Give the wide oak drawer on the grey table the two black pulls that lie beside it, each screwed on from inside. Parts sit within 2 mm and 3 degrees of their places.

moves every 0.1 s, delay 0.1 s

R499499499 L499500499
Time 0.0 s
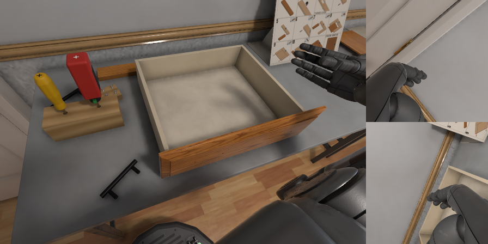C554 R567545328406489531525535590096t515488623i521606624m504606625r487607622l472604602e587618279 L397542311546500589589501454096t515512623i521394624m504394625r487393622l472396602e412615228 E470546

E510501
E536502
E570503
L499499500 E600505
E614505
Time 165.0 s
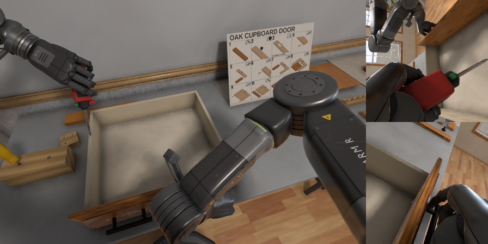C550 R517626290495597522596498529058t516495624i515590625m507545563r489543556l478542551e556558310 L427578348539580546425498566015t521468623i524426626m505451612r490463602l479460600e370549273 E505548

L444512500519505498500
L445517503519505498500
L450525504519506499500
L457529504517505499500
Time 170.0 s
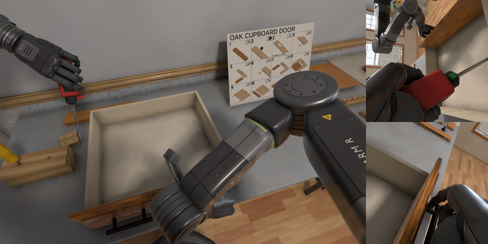C550 R517626290495597522596498529058t515495624i515590625m507545563r489543556l478542551e556558310 L428578352538586534424508564015t521468623i524426626m505451612r490463602l479460600e376549283 E505548

L546529499481492503500
L546533498480491503500
L545535498480491503500
L544535498481491503500
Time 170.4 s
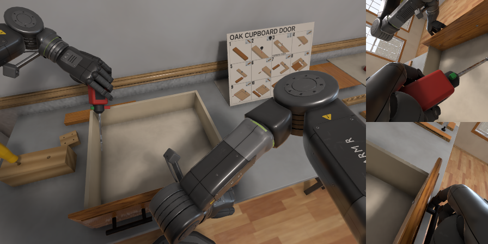C550 R517626290495597522596498529058t515495624i515590625m507545563r489543556l478542551e555558310 L445590351532594514417520553015t521468623i524426626m505451612r490463602l479460600e382551292 E505548

L543535497481492503500
L543533496481492503500
L542531495481492503500
L542530496481491503500
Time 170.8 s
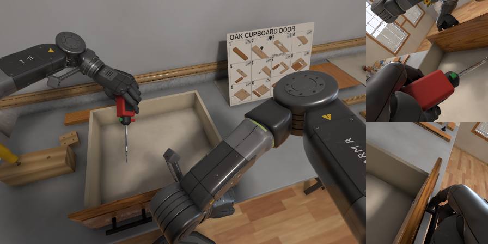C550 R517626290495597522596498529058t515495624i514590625m507545563r489543556l478542551e555558310 L459603350528596496412527539015t521468623i524426626m505451612r490463602l479460600e389555298 E505548

L541529495481491502500
L541529494481491502500
L541531493481492502500
L542532491481492502500
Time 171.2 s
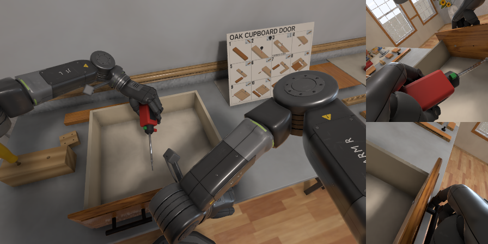C550 R517626290495597522596498529058t515495624i514590625m507545563r489543556l478542551e555558310 L476616347527592472407533519015t521468623i524426626m505451612r490463602l479460600e402564307 E505548

L540535489482492501500
L537537486483493501500
L528533487488495501500
L519524489493497501500
